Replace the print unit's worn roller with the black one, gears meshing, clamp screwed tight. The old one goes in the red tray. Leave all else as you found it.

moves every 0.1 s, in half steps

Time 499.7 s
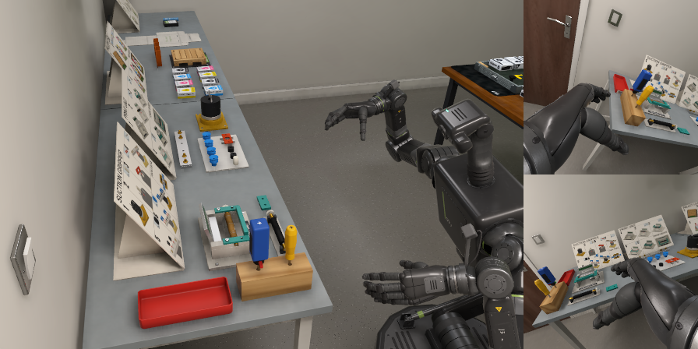C534 R570682590463551423407477529096t515488623i521606624m504606625r487607622l472604602e638731651 L575697447449550570583509554096t515512623i521394624m504394625r487393622l472396602e644745397

R502498500 L502498500
R502494500 L502494500
R504484500e498492498 L504484500e512484497
R506472499500500502500e498482496 L504472498500500502500e522470496
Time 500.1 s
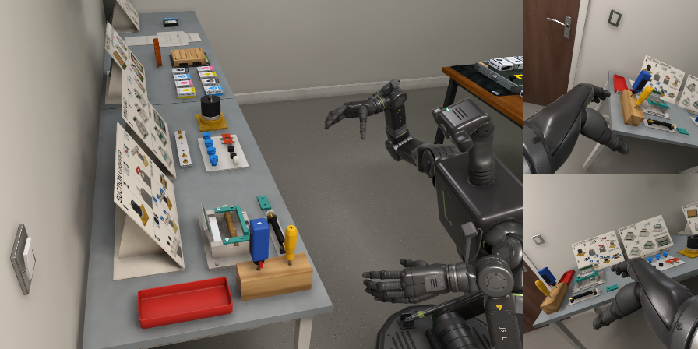C534 R570682590463551422407477529096t515488623i521606624m504606625r487607622l472604602e638731651 L575696448449550570583509554096t515512623i521394624m504394625r487393622l472396602e644744397

R508462499e502470496 L506462499e528460499
R506456501e506462497 L506456501e526452501
R504446500e508448499 L504446500e526440501
R504440500e508440501 L504440500e524434498
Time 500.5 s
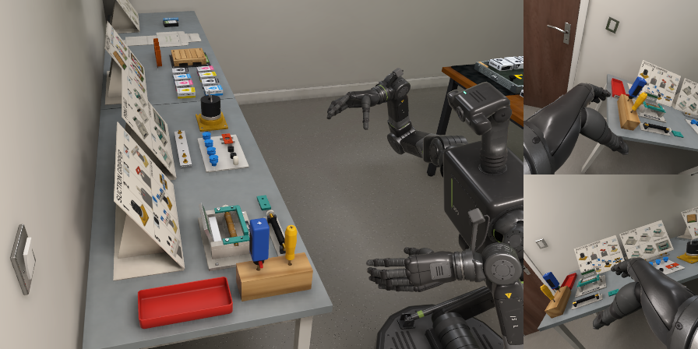C534 R571671590463551422407476529096t515488623i521606624m504606625r487607622l472604602e639723651 L576685448448549570583510554096t515512623i521394624m504394625r487393622l472396602e649734396

R502440500e510438503 L502440498e520434498
R500442500500500502500e510442503 L500442500500500502500e518438500
R500452500e512450499 L500452500e518450504
R500456498e510454499 L500456498e516454506
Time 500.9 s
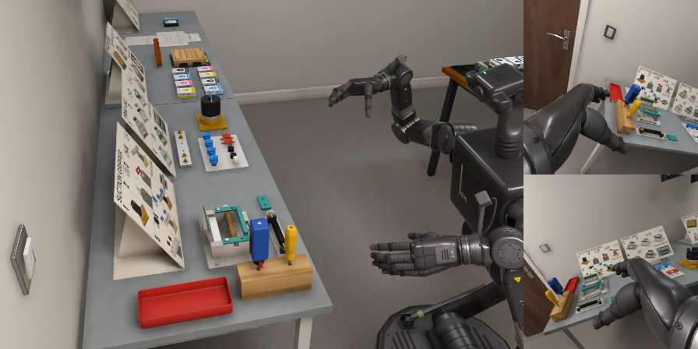C534 R572660590462550422407475529096t515488623i521606624m504606625r487607622l472604602e641711651 L577675448448549570583511554096t515512623i521394624m504394625r487393622l472396602e653721396

R500454500e510450501 L500456498e514452503
R500454500e508450501 L500454500e512450503
R500458500e508454499 L500458500e512454503
R500460498e508454499 L500460500e512454505
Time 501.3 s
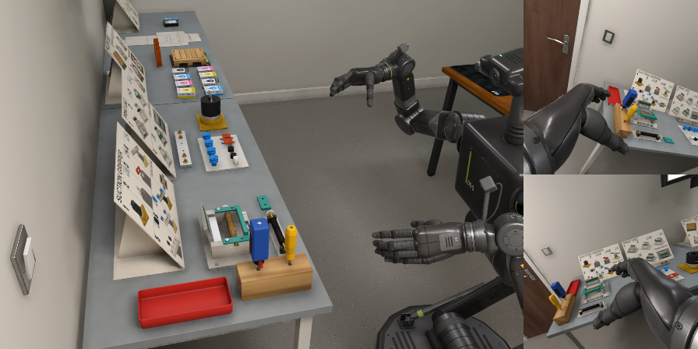C534 R572652590462550422407475529096t515488623i521606624m504606625r487607622l472604602e642702651 L577666448448549570583511554096t515512623i521394624m504394625r487393622l472396602e655712397

R498460498e508454499 L500460498e512456505
R498460500e508454499 L498460500500500498500e510456505
R498456500e508452501 L498458498e510452503
R498458500500500498500e506452501 L498458500e510454503
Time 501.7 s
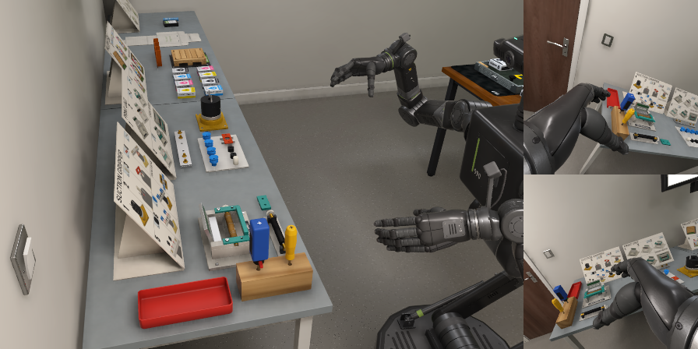C534 R571644590462550422407475529096t515488623i521606624m504606625r487607622l472604602e644692651 L576658448449549570583510554096t515512623i521394624m504394625r487393622l472396602e657703398

R498458500e506452501 L498458500e510454503
R498454500e506450501 L498454500e508450503
R498454498e506450501 L498454498e510450503
R498454498e506450501 L498454498e508450501
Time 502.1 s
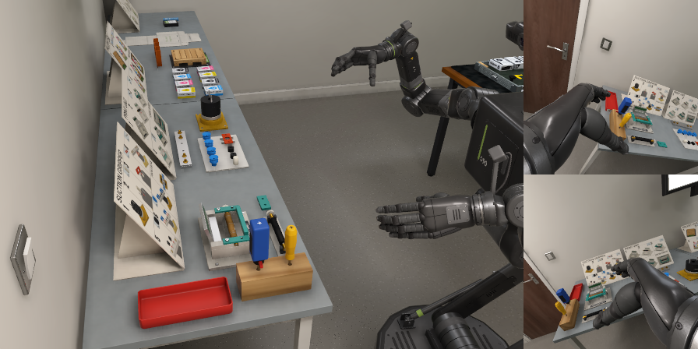C534 R571635590463551422407476528096t515488623i521606624m504606625r487607622l472604602e645682651 L576649448449549570583510554096t515512623i521394624m504394625r487393622l472396602e659693398

R498454500e506452501 L498456498e508452501
R498456500e504452500 L498456500e506452501
R498460500e504456498 L498462500e508456501
R498462498e504458498 L498462500e508456501
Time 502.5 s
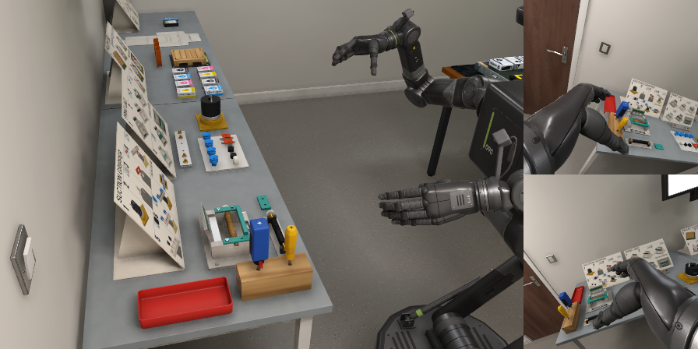C534 R571627590463551422407476529096t515488623i521606624m504606625r487607622l472604602e646673651 L576641448449549570583510554096t515512623i521394624m504394625r487393622l472396602e660684398

R498466498e504464496 L498466498500500498500e510460503
R498476500e505474494 L498476498e512468503
R498486500e502484496 L498486500e510480501
Re500492500 Le506492499
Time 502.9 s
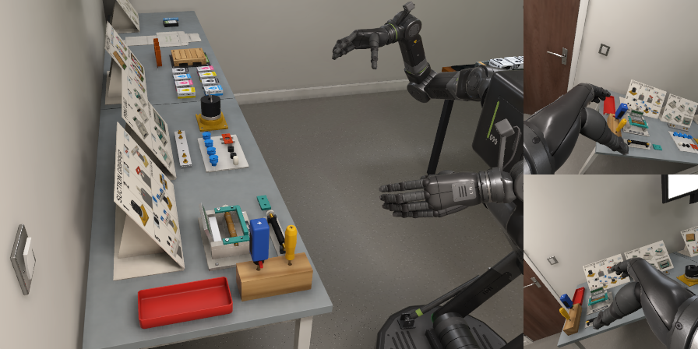C534 R571623590463551422407476529096t515488623i521606624m504606625r487607622l472604602e647668651 L576637448449550570584509554096t515512623i521394624m504394625r487393622l472396602e663677399

R498496498500500498500
hold
L500498498
R500498500
E500501
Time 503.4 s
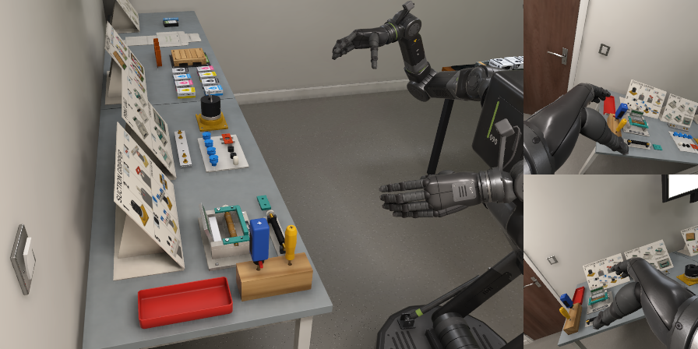C534 R570622590463551422407477529096t515488623i521606624m504606625r487607622l472604602e647667651 L576637447449550570584509554096t515512623i521394624m504394625r487393622l472396602e663677399

E501516
E502545
E504577
E505600
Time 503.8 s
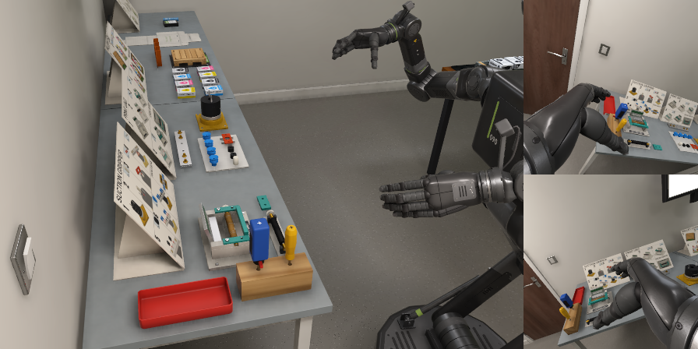C534 R571622590463551422407477529096t515488623i521606624m504606625r487607622l472604602e647667651 L576637447449550570584509554096t515512623i521394624m504394625r487393622l472396602e663677399

E505606
E504591
E503560
hold
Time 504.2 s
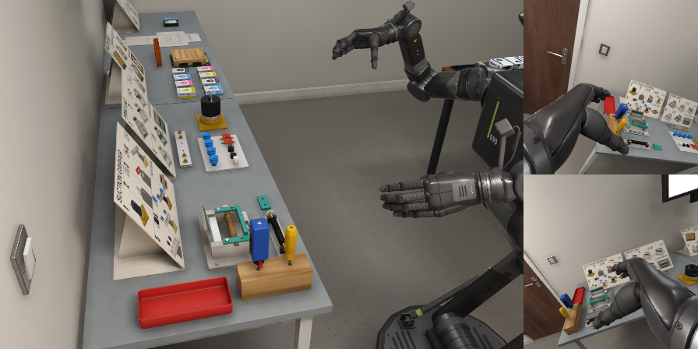C534 R571622590463551422407477529096t515488623i521606624m504606625r487607622l472604602e647667651 L576637447449550570584509554096t515512623i521394624m504394625r487393622l472396602e663677399

hold
hold
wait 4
Lr500501500
Li501500500m501500500r500518501l500505503
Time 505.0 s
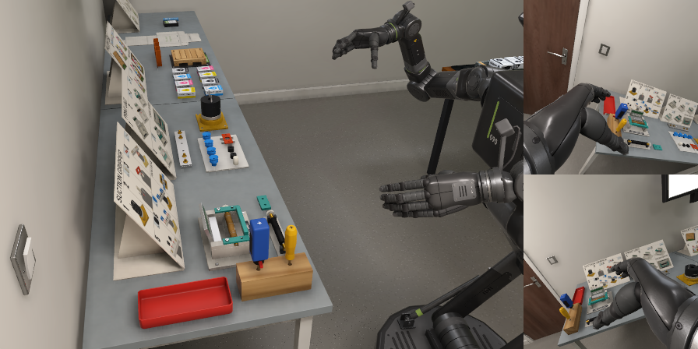C534 R571622590463551422407477529096t515488623i521606624m504606625r487607622l472604602e647667651 L576637447449550570584509554096t515512623i521394624m504394625r487394622l472396602e663677399

Li502500500r501547490l503533506
Li502500500m502500500r502562461l507560489
Lr502543450l507556460
Lr501516459l502528455
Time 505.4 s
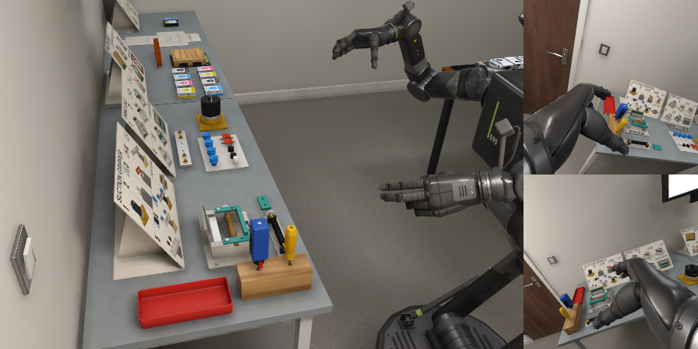C534 R571622590463551422407477529096t515488623i521606624m504606625r487607622l472604602e647667651 L576637447449550570584509554096t515512623i523395624m506394625r489458586l478457590e663677399

Lr501502481
Ll500498491
Lr500500498l501500496
Rr500499500 Lr500500499
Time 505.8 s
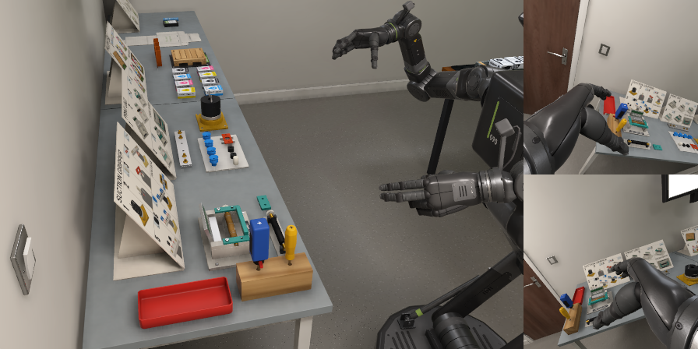C534 R571622590463551422407477529096t515488623i521606624m504606625r487607622l472604602e647667651 L576637447449550570584509554096t515512623i523394624m506394625r490460567l478461561e663677399

Ri501500500m501500500r500482501l500495503
Ri502500500r501452490l503467506
Ri502500500m502500500r502438461l507440489
Rr502458450l507444460
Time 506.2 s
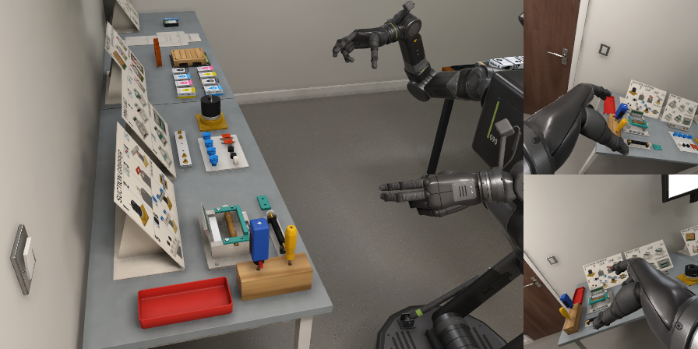C534 R571622590463551422407477529096t515488623i523605624m506606625r489546597l477553601e647667651 L576637447449550570584509554096t515512623i523394624m506394625r490460566l479461560e663677399

Rr501484463l502472455
Rr501498481l501495473
hold
Rr500500495l501500498
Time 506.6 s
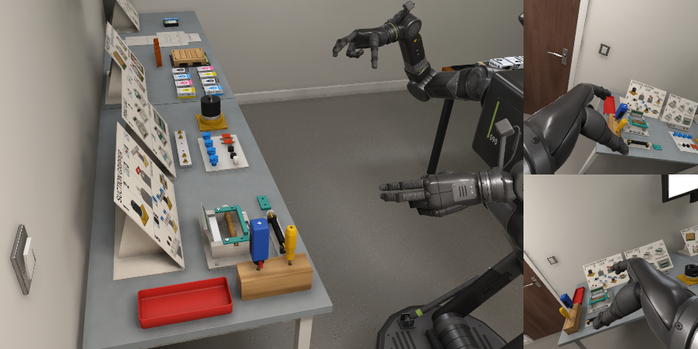C534 R571622590463551422407477529096t515488623i523606624m506606625r490540568l479538563e647667651 L576637447449550570584509554096t515512623i523394624m506394625r490460566l479461560e663677399

R501498496498500500500r500500498l501500498
R502494486492496499500
R505488474482492498500l500500498
R509482461473486492500e492502497
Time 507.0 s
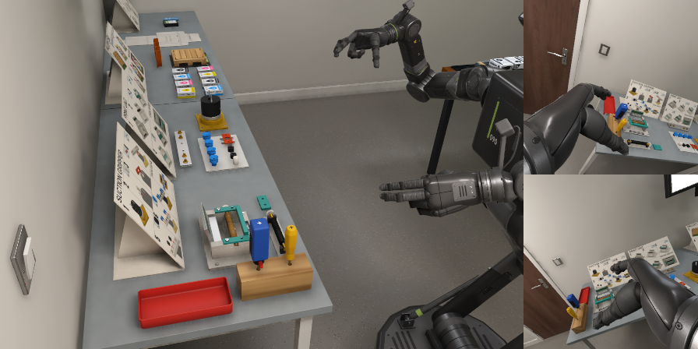C534 R571621586467545417406480527096t515488623i523606624m506606625r490540566l479538561e647668651 L576637448449550570584509554096t515512623i523394624m506394625r490460566l479461560e663677399

R517476448461480489500e494500497
R522466438450476483500l500501499e494498499
R529458433440472478500e492500497
R533448434431466471500e490500497
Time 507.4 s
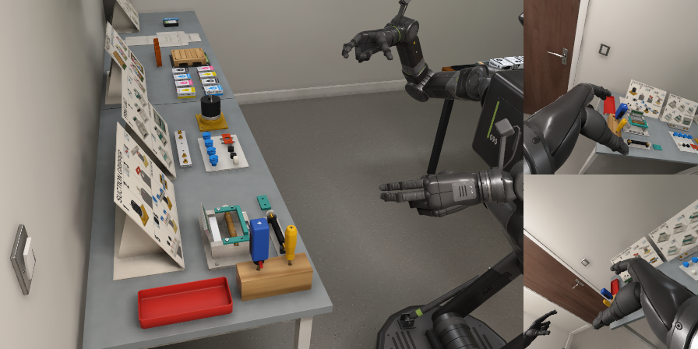C534 R577613573486516402401500514096t515488623i523606624m506606625r490540566l478539560e645667650 L576637447449550570584509554096t515512623i523394624m506394625r490460566l479461560e663677399

R536438436420462462500e489502495
R537430446414458451500e485502494
R536424458407454438500e485502494
R525424475404450427500e485502494
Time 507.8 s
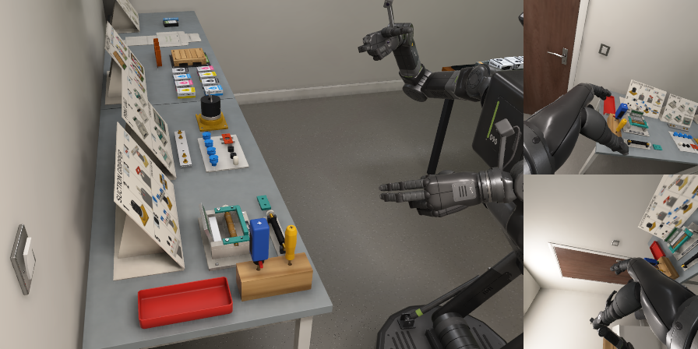C534 R585597563509457410409533475096t515488623i523606624m506606625r490540566l478539560e643667649 L576637447449550570584509554096t515512623i523394624m506394625r490460566l479461560e663677399

R511426491402446419500e485502494
R493432505399442408500e483502494
R471446519398440398500e481502492
R448466526397438390500e481502492
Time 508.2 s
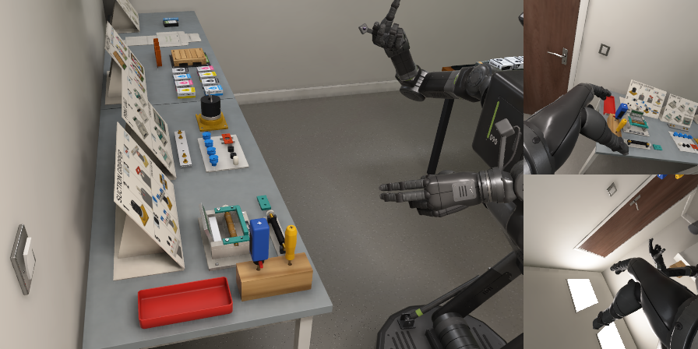C534 R584583566495411454449542425096t515488623i523606624m506606625r490540566l478539560e640667649 L576637447449550570584509554096t515512623i523394624m506394625r490460566l479461560e663677399

R428492527400438384500
R412522523398438380500
R405552514401442378500
R405582502405448377500
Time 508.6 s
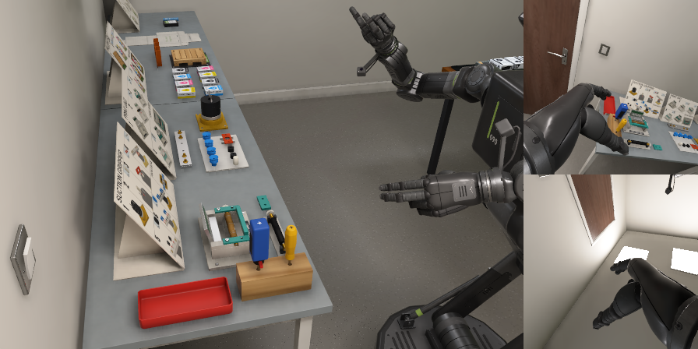C534 R562589573425434503510485402096t515488623i523606624m506606625r490540566l478539560e636667647 L576637447449550570584509554096t515512623i523394624m506394625r490460566l479461560e663677399

R412606493409454377500e486490496
R428626483413462378500e488490498
R445640475417472380500e486490496
R466648467422482383500e484492496
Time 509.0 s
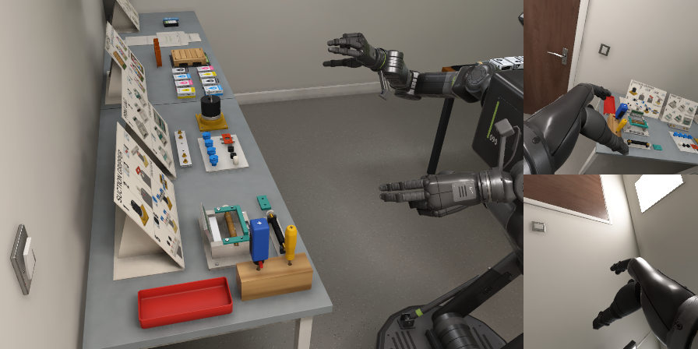C534 R548618569401513497493428431096t515488623i523606624m506606625r490540566l478539560e633666646 L576637447449550570584509554096t515512623i523394624m506394625r490460566l479461560e663677399

R486648464432490388500e486492496
R505644464441496396500e488492496
R520632470450502403500e488492496
R532620474459508412500e490492499
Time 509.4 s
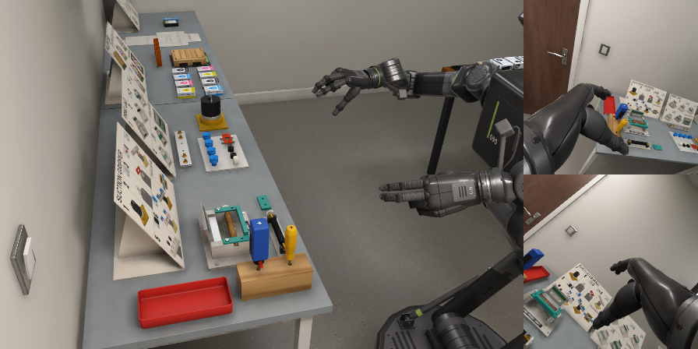C534 R550648561432570478440430461096t515488623i523606624m506606625r490540566l478539560e631665645 L576637447449550570584509554096t515512623i523394624m506394625r490460566l479461560e663677399

R539604479468512421500e488494496
R540588483474512432500e490494497
R538572489481512443500e492496497
R533556492488510454500e494496499
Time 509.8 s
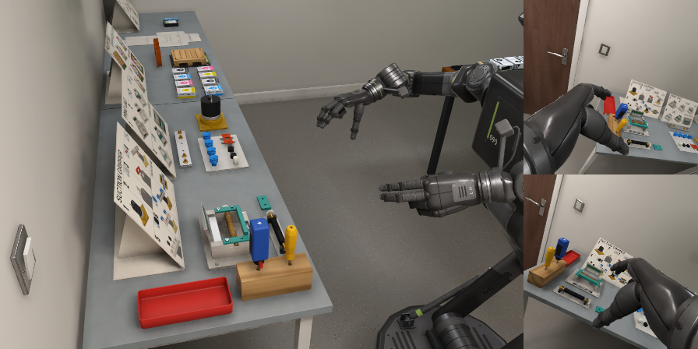C534 R559666558465588469412458478096t515488623i523606624m506606625r490540566l478539560e629664645 L576637447449550570584509554096t515512623i523394624m506394625r490460566l479461560e663677399

R527538495492508467500e494496497
R519524496497506479500e496498499
hold
R502502500499500496500
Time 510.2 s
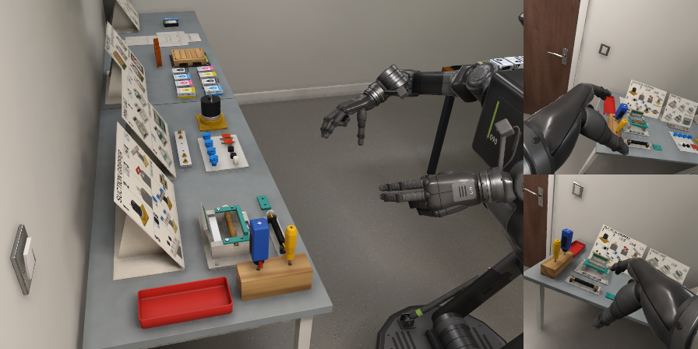C534 R563671557476591467407469482096t515488623i523606624m506606625r490540566l478539560e628664644 L576637447449550570584509554096t515512623i523394624m506394625r490460566l479461560e663677399

hold
R500498500500500500500
hold
hold
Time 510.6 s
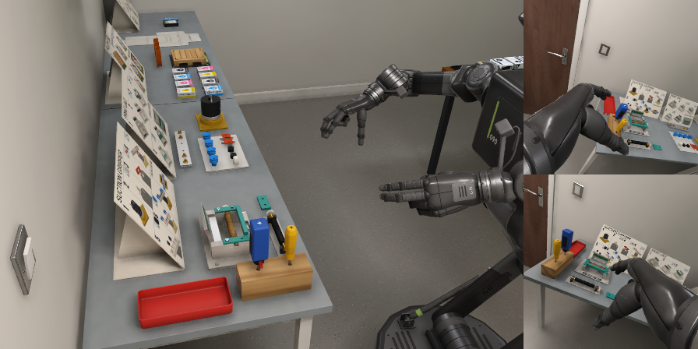C534 R563671557476591467407469482096t515488623i523606624m506606625r490540566l478539560e628664644 L576637447449550570584509554096t515512623i523394624m506394625r490460566l479461560e663677399

B506497501
B515493503
R494502503 B524488506
B533483508
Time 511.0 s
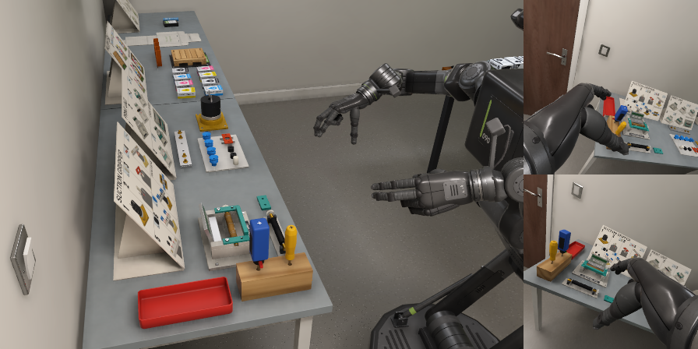C534 R555670558476591467407469480096t515488623i523606624m506606625r490540566l478539560e621664646 L570637448448550570583509555096t515512623i523394624m506394625r490460566l479461560e658677401

B541479509
B548476511
B554474512
B557472513
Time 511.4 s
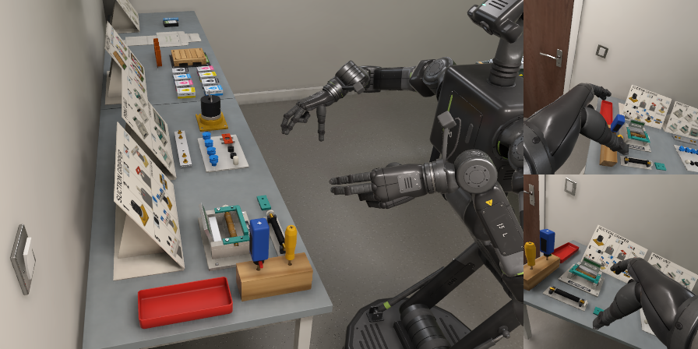C534 R530671562478591466408469477096t515488623i523606624m506606625r490540566l478539560e596664651 L549637453446550568581509558096t515512623i523394624m506394625r490460566l479461560e640677407

B559471513
B560471514
B559471513
B556472513
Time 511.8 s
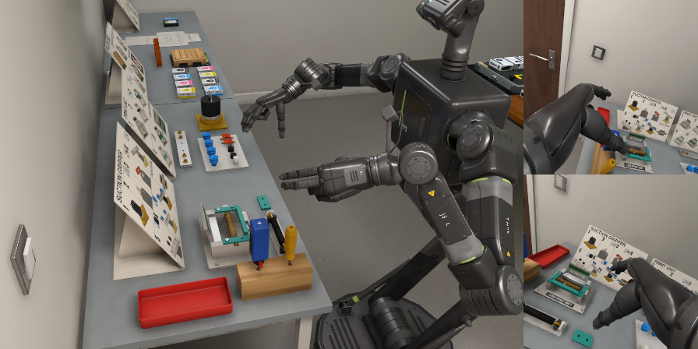C534 R501671565479591465409469474096t515488623i523606624m506606625r490540566l478539560e563664657 L524637457443550565579509561096t515512623i523394624m506394625r490460566l479461560e618677415

B552474512
B547477511
B540480509
B532484507
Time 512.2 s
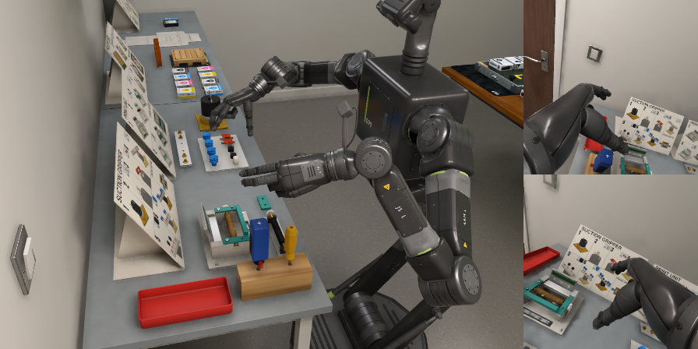C534 R479671567481591464409469471096t515488623i523606624m506606625r490540566l478539560e537664661 L504637460441550564577509564096t515512623i523394624m506394625r490460566l479461560e599677421

B523489505
B514493503
hold
hold
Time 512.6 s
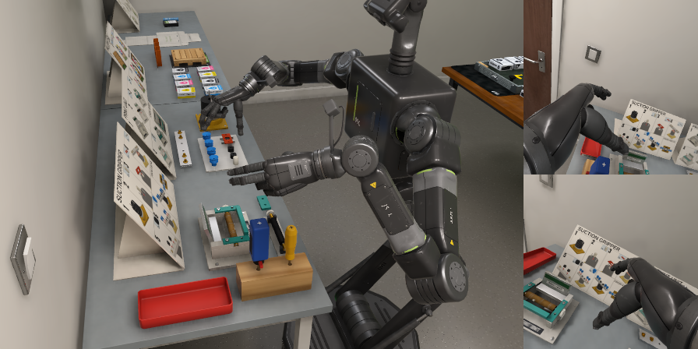C534 R474671567481591464410469470096t515488623i523606624m506606625r490540566l478539560e528664662 L500637460441550563576509564096t515512623i523394624m506394625r490460566l479461560e593677422

hold
hold
hold
hold
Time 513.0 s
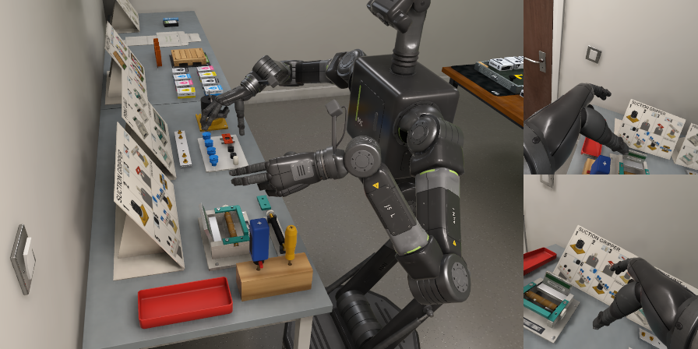C534 R474671567480591464410469470096t515488623i523606624m506606625r490540566l478539560e528664662 L501637460441550563576509564096t515512623i523394624m506394625r490460566l479461560e593677422

hold
hold
hold
R507500481502492501500t500504501i500493501m500496500 L505512489494504498500t500496501i500507501m500504500
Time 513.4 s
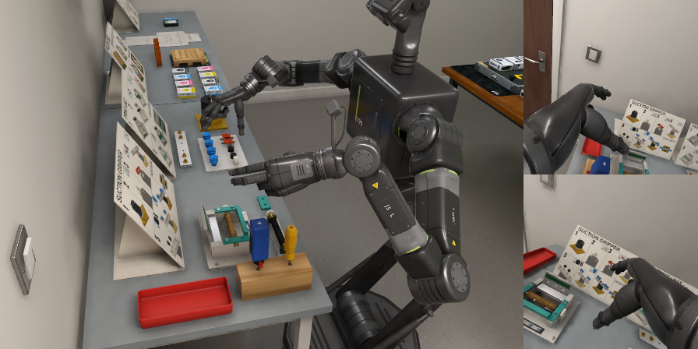C534 R474671567480591464410469470096t515488623i523605624m506606625r490540566l478539560e528664662 L501637460441550563576509564096t515512623i523395624m506394625r490460566l479461560e593677422

R511500459506482502500t500509501i500487501m500491500 L508530475486510496500t500491501i500512501m500509500
R517502436510472503500t500511501i501486501m500488500 L512550460481516493500t500489501i501507501m500512500
R521502421512466503500t500513500i501489500m500488500 L515562450475520492500t500494500i501505500m500505500
R524502413512462503500t500512500i500496500m500488500 L516568446473522491500t500495500i500503500m500505500
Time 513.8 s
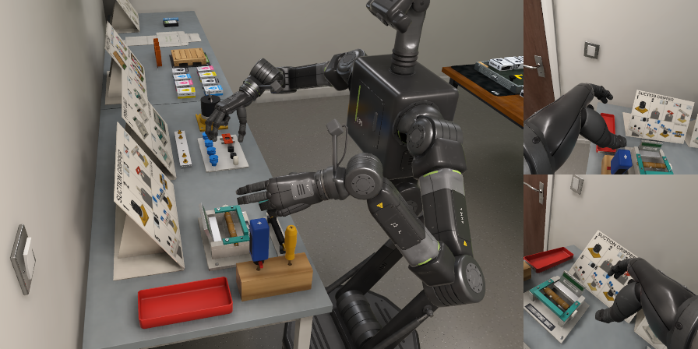C534 R477672556485593467417470454077t515500624i524590626m506594625r490540566l478539560e521667654 L503646453449560562582513555082t515501624i524405626m506405625r490460566l479461560e601678423

R525502411512462503500t500505500i500496500m500495500 L518568447471522491500t500491501i499505500m500504500r500500499l500500499
R524502413512462503500t500504500m500495500 L518568447471522491500t500498500i500501500m500502500
R524502413512462503500t500509500i500496500r500501499l500500499 L517568449471522491500m500501500
R526502414510460503500t500502500i500499500m500498500r500501500l501500500 L517566451471522491500
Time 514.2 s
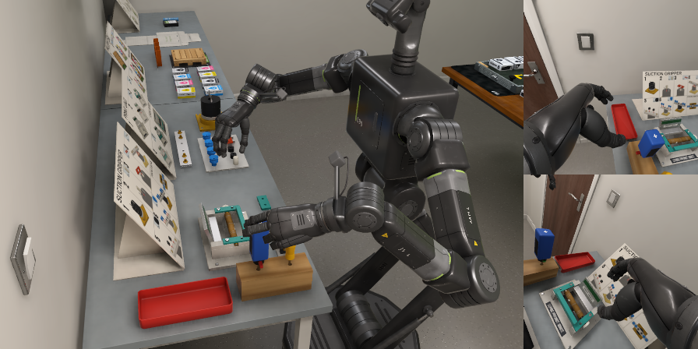C534 R483672536492596472435474429059t515511624i524585626m506586625r490540566l478539559e511669639 L508663441464575555591517537075t515498624i524408626m506408625r490460565l478461559e609679424

R526504414512460503500t500509500i500495500m500495500r500500499l501500499 L515560456473520493500r500500501
R524502413512460503500t500497500i500501500m501500500r500500501l500499500 L513548466479516494500
R524502413512462503500i500501500m500501500 L510532478487512495500
R526502414510462503500l500500501 L505516489493506496500
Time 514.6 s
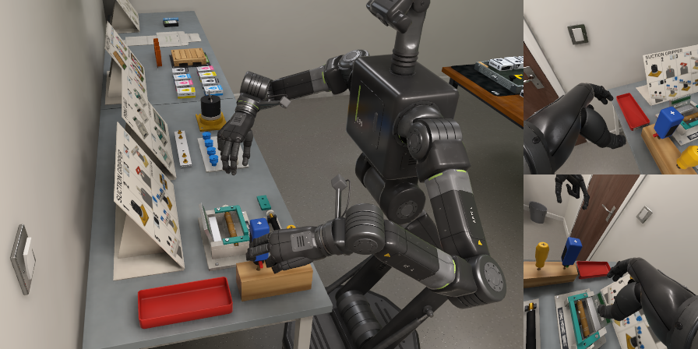C534 R488673518497598479458480412060t515510624i524585626m506585625r490540566l478539559e503668622 L510672434472583549595517525076t515499624i524408626m506408625r490460566l478461559e612679424

R526502414510462503500
R526502416510462503500
R526502414512462503500
R526502414512462503500
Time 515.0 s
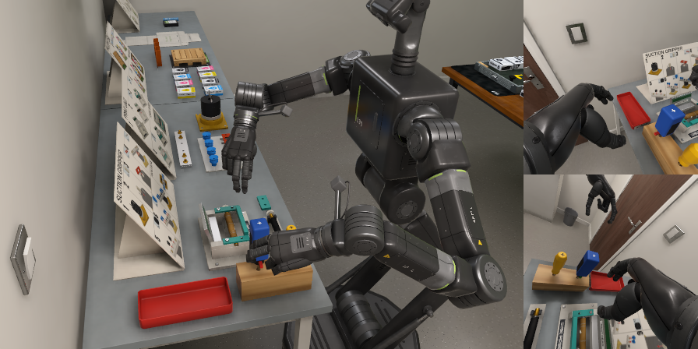C534 R493674501500599487483487402061t515509624i524585626m506585625r490540567l479539560e498664604 L510672433473583548595517524076t515499624i524408626m506408625r490460566l478461559e612679424

R527500412512460503500
R528502414510460503500
R528502416510462503500
R525502418510464503500
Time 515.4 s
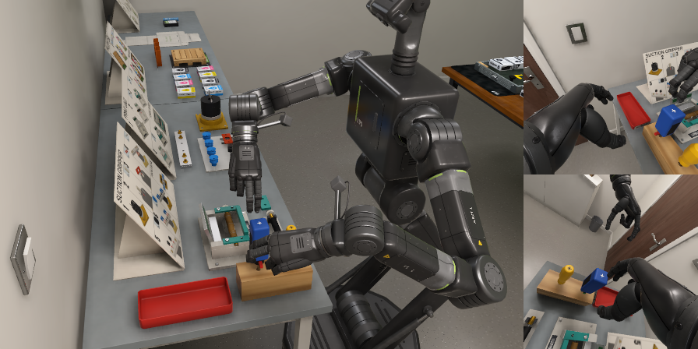C534 R499675484501600495510495401061t515509624i524585626m506585625r490540567l479539560e498659584 L510672433473583548595517524076t515499624i524408626m506408625r490460566l478461559e612679424

R523502425510468503500e515454411
R518510445507476504500e510454438
R510514468503484503500e505464466
R505512489e502484486
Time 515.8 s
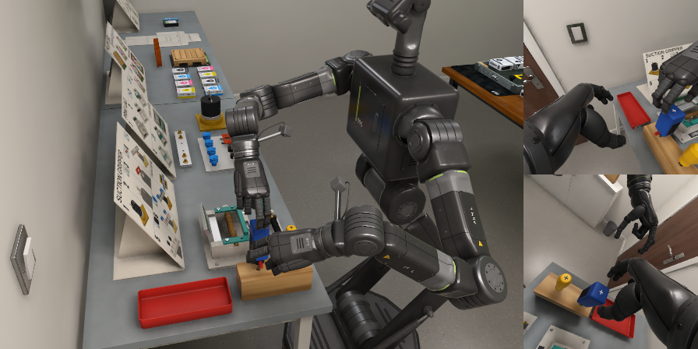C534 R502678473500600501525501403061t515509624i524585626m506585625r490540567l479539560e500651571 L510672433473583548595517525076t515499624i524408626m506408625r490460566l478461559e612679423

hold
hold
hold
hold
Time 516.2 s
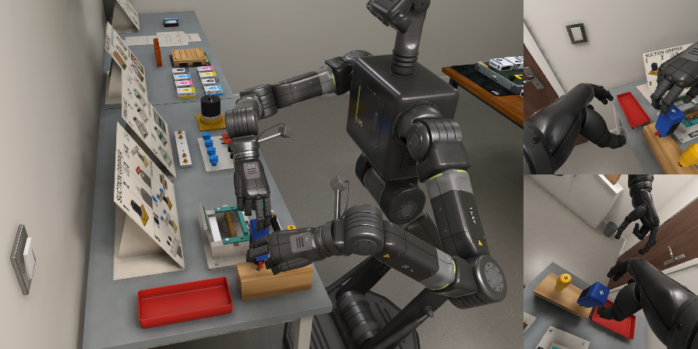C534 R502678473500600500525500403061t515509624i524585626m506585625r490540567l479539560e500650571 L510672434473583548595517524076t515499624i524408626m506408625r490460566l478461559e612679423

hold
hold
R503496505 L503496505
hold
hold
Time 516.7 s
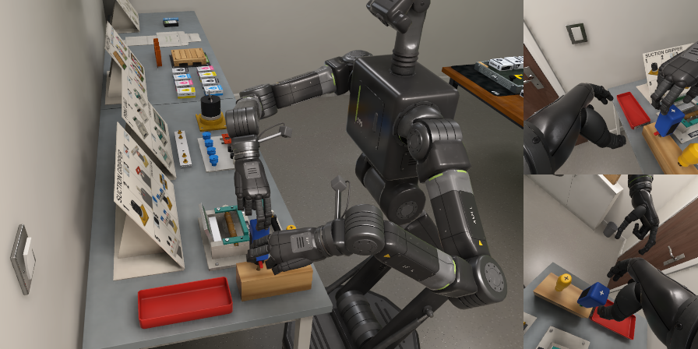C534 R502678473500600500525500403061t515509624i524585626m506585625r490540567l479539560e500650571 L510672434473583548595517525076t515499624i524408626m506408625r490460566l478461559e612679424

hold
R499518504e499500504
R499538504500502500500e496498507
R498556506e495498513
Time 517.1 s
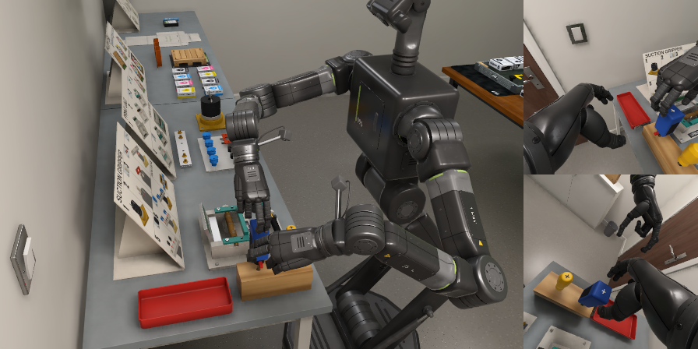C534 R501682474500600500525500403061t515509624i524585626m506585625r490540567l479539560e500650572 L511672434473583548595517525076t515499624i524408626m506408625r490460566l478461559e612679424

R499562504e495494513
R499564504e496498507
R501562502t500503500i500498500m500497500e501512502
R501552502t500505500i500496500m500495500
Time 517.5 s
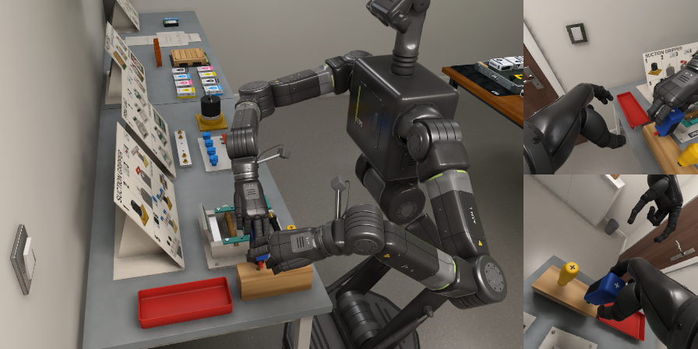C534 R501694474500600500525500403061t515509624i524585626m506585625r490540567l479539560e499650574 L510672434473583548595517525076t515499624i524408626m506408625r490460566l478461559e612679424

R501540502t500505500i500496500m500495500
R501522502t500505500i500495500m500495500
R501508502t500504500i500495500m500495500
Rt500504500i500495500m500495500
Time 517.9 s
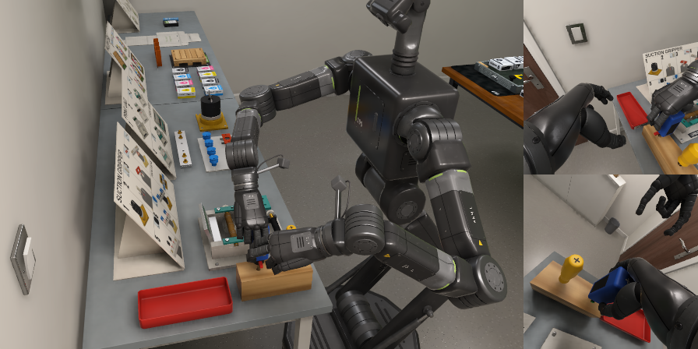C534 R501700474500600500524500403048t515515624i524578626m506578625r490540567l479539560e500653574 L510672434473583548595517525076t515499624i524408626m506408625r490460566l478461559e612679424

Rt500504500i500494500m500495500
Rt500504500i500494500m500495500
Rt500504500i500494500m500495500
Rt500499500i500499500m500498500
